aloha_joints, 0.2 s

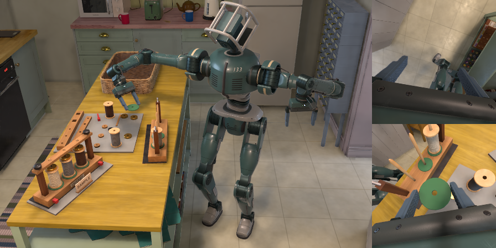R joints 108 89 -103 91 -50 79 -70, 420 -414 178, 22 63 -74, 94 -33 0, 68. L joints 114 97 -87 120 -79 115 -126, 289 441 219, 0 1 -100, 48 -87 -1, 110. Torso joints 410. Base. Camera 1911 735 1179, -75 -41 -52, -47 88 -3
[1.995, 1.687, -1.523, 2.093, -1.379, 2.001, -2.191, 1.00, 1.879, 1.552, -1.799, 1.597, -0.877, 1.386, -1.229, 0.62, 0.410, 0.000, 0.000, 0.000]

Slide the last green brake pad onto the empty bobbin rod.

[1.994, 1.686, -1.523, 2.092, -1.379, 2.000, -2.191, 1.00, 1.870, 1.486, -1.785, 1.545, -0.832, 1.487, -1.331, 0.45, 0.410, 0.000, 0.000, 0.000]
